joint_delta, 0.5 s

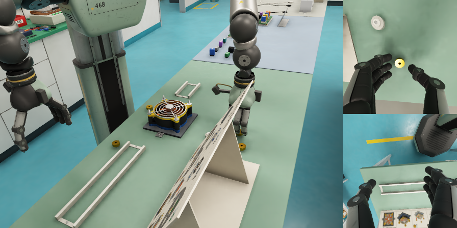R joints 122 80 -126 130 -84 2 25, 366 -388 162, -1 0 -100, -41 91 0, 110, tips 0 -65 146, 23 63 147, 0 62 147, -23 63 147. L joints 94 19 -122 77 -58 11 84, 598 136 38, 1 -4 -100, -41 91 -4, 36, tips 0 28 145, 23 -26 147, 0 -26 146, -23 -26 147. Torso joints 758. Base. Camera 1059 -462 573, -68 49 -54, 62 78 -8

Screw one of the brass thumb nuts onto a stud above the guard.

R500500500500500500500468t500513500i500482499m500479499r500480499 L479492496481512493489499t500500500i500500500m500500500r500500500 B500500500
